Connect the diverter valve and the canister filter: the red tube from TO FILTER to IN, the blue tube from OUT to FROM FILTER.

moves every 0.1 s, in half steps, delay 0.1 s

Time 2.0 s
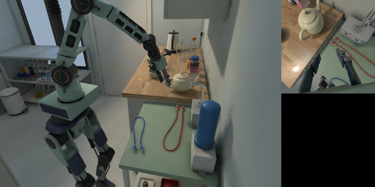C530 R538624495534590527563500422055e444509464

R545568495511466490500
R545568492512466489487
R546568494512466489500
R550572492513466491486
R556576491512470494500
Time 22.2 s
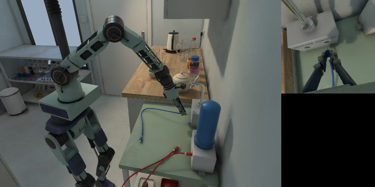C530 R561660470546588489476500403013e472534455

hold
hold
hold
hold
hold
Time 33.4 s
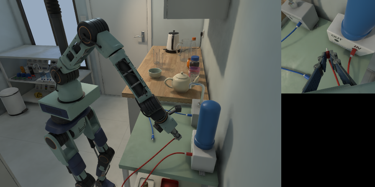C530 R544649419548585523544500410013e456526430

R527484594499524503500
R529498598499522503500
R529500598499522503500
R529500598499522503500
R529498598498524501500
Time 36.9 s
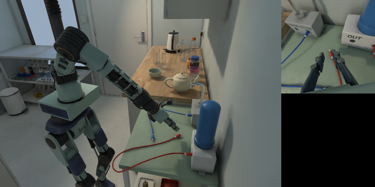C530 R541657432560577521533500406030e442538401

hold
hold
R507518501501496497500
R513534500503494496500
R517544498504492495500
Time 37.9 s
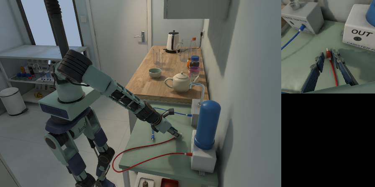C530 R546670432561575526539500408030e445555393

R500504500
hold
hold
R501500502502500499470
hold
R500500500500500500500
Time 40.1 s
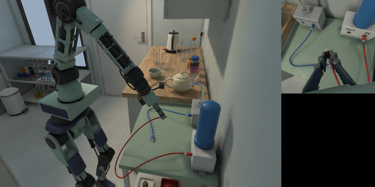C530 R522634435544589513529500404013e432506444

R437422508495506521500
R437420508495508521500
R439422514496510522500
R458432536496514522500
R483448558497520520500
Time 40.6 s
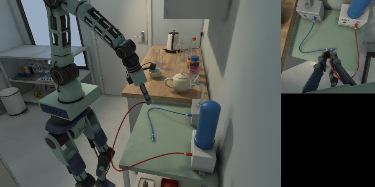C530 R505611440527596506520501402013e414499459

R514478574498522513500
R537502575498522505500
R542514564499516503500
R532512544500510500500
R516506521501506497500
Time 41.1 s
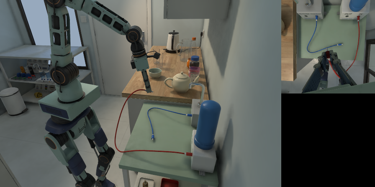C530 R511609457521598500504499400013e419500461

hold
R500500500502500499500
R500500500
hold
hold
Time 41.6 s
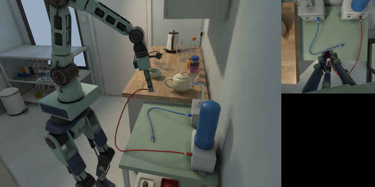C530 R513610459522598501502500400013e420500461

hold
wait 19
R513504516498506501500
R526510536498510501500
R543518556500514500500
R552524570501518497500
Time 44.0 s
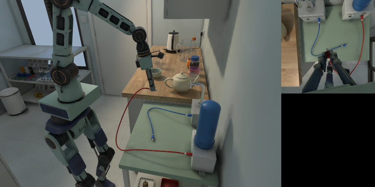C530 R518612466521598499495500400013e426501462

R559530573501520497500
R564534570500518496500
R566544562499516494500
R566550553498514492500
R570558543498510488500
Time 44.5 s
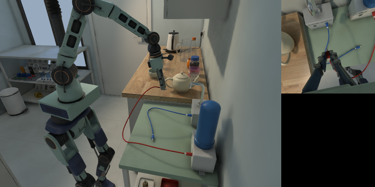C530 R535623483524597494479499402013e445510469

R571564533497506486500
R570572522499504485500
R568574514498502483500
R566574506496500484500
R564574505496500484500
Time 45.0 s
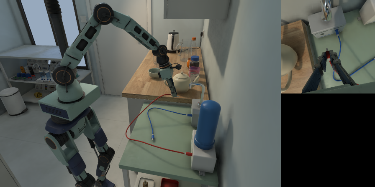C530 R553642490535593491475500403013e461523479

R557572502496500484500
R549568499497500486500
R539554497498500488500
R528540497499500489500
R514522497
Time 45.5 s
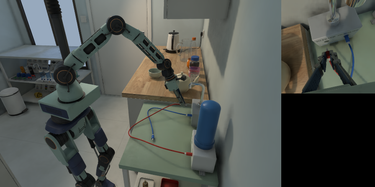C530 R566659490545588488475500403013e471536488

hold
hold
hold
hold
hold
hold
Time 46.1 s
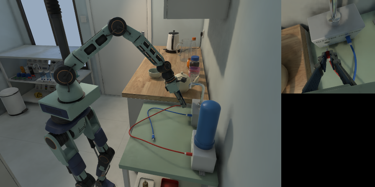C530 R566660490546588488475500403013e471537488

hold
hold
hold
hold
hold
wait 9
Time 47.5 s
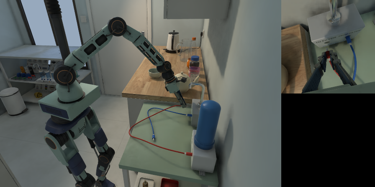C530 R566660490546588488475500403013e471537488

hold
hold
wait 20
R508500494
R513500486
R516502487
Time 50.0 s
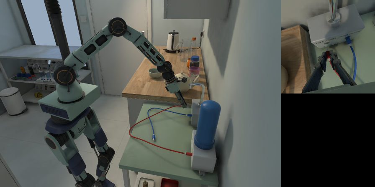C530 R567660489546588488475500403013e472538487

R515500490
R514500493
R514500497
R514500497
R514500497
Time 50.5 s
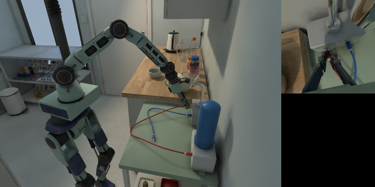C530 R572660487546588488475500403014e474540485

R515498494
R516498496499500498500
R520498494
R521498493
R524498494
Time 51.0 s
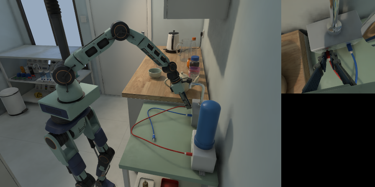C530 R573660487544589488475500403013e475542483

R526498493
hold
hold
R513498495
R507498496
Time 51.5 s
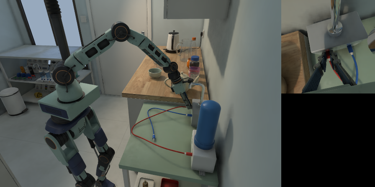C530 R574660486545589488476500403013e476542483

R502500499
R497500499
R496500500
hold
hold
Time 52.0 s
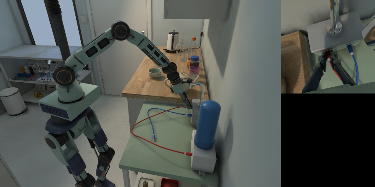C530 R574660486547588488475500403013e475541484

R499500498500500500516
R502500499
hold
hold
hold
hold
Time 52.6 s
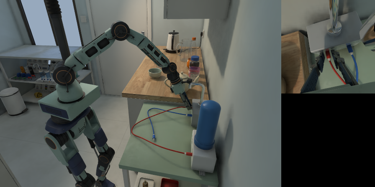C530 R574660486547588488475500403029e475541484

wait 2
R494480501
R482460500500502500500
R465452489499514498500
R450458474498526496500
R445474463498534496500
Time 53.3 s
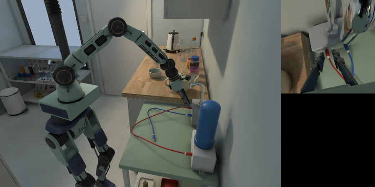C530 R568652485547587485469500405030e468533487

R445488456498536496500
R449498454496536497500
R450498456496536497500
R450496456496538497500
R450496456496538497500
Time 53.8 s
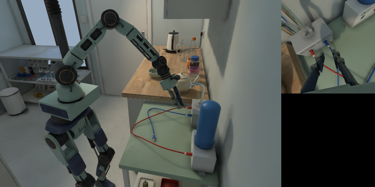C530 R553649472541585467437501422030e460529499

R450498456496536497500e484498522
R448498457497536499500e487498518
R450496456496536500500e489502522
R448498457495536498500e491506521
R448500457495536498500e491506518
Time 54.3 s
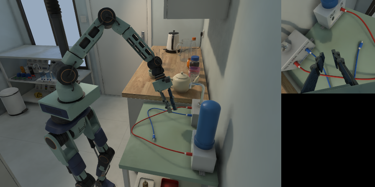C530 R539649460530583453415500448030e456529504

R451500458496536500500
R451504458496536500500
R451510458495536498500
R453516462495536498500
R455520462496538500500
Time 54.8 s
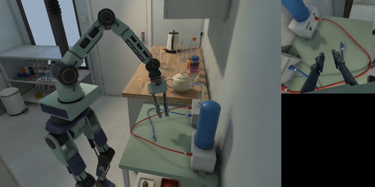C530 R527650450515581443403500475030e456532508

R458526463496536500500
R459528465496534500500
R468526474496526502500
R477520483498520501500
R489512492
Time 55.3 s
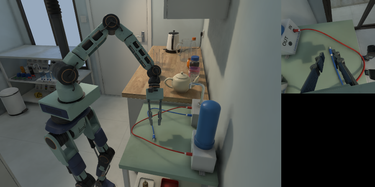C530 R517657441497579439400500505030e462539509

hold
hold
hold
R500514491504498500500
R499532485511498499500
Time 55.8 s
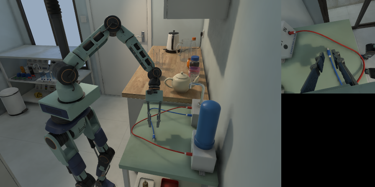C530 R516659440496580440400500507030e463540508

R499544480513498500500
R499544480511498499500
R499538485506498499500
R500530491
R500520496
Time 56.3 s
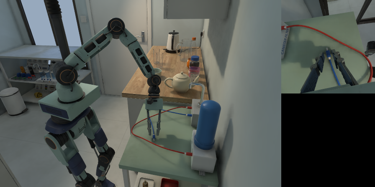C530 R515669436497584446400500505030e469543502

R500510496
hold
hold
R498500501500500500470
hold
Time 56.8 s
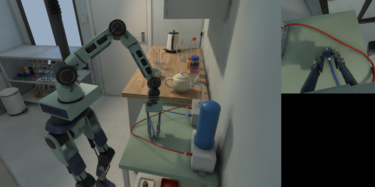C530 R515671435497584446400500505027e469544502

hold
hold
hold
hold
hold
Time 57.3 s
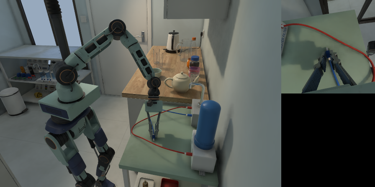C530 R515671435497584446400500505013e469544502

hold
R504480498502494499500
R505462497502486499500
R509456495503476501500
R514460493501468502500
R518464491501464502500
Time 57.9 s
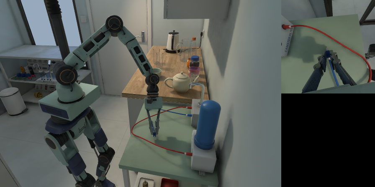C530 R517663435504585447400500492013e465535500

R519468488500464500500
R524476485502462499500
R527484483503462501500
R528490481503462501500
R530494480502462499500
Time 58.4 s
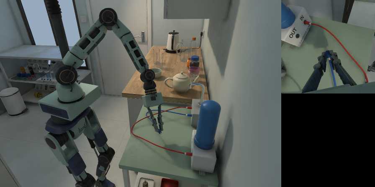C530 R523656431521585452409500458013e461528492

R532498479502462499500
R534500478503464501500
R535502477501464502500
R535504477501462502500
R536504479503462501500
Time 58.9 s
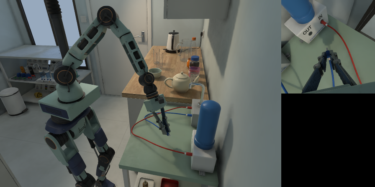C530 R533657424537586465432499427013e464525477

R537506481503462501500
R535508481503462501500
R536508483503462501500
R536508483503462501500
R535510484503464501500
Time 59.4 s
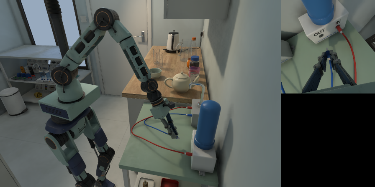C530 R542658420545587479458499409013e464526451

R528508488501470502500
R520504492500478500500
R512502496
R504500498502496499500
hold
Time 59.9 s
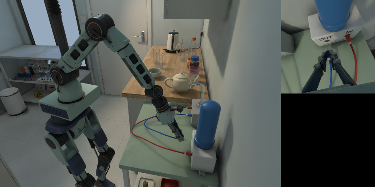C530 R548660417547587488477500403013e462529434

hold
hold
hold
hold
hold
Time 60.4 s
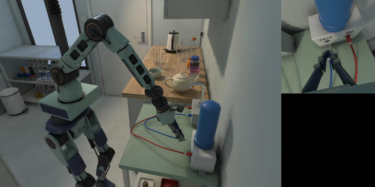C530 R548660417547587489477500403013e461529434

hold
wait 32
R508500494
R516500487
R519500485
R520500487e499514473
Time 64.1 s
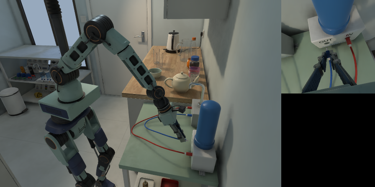C530 R551660415547587489477500403013e461531430

R518498491e501512479
R515498494e502510487
R512500498e502508490
R512500498e503508492
R514500497e503508494
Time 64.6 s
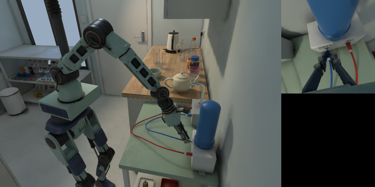C530 R554659413547588489477500403013e462533426

R518500495e503510494
R521500496e503510494
R522498495e504510495
R524496494e505508497
R524496494e504506500
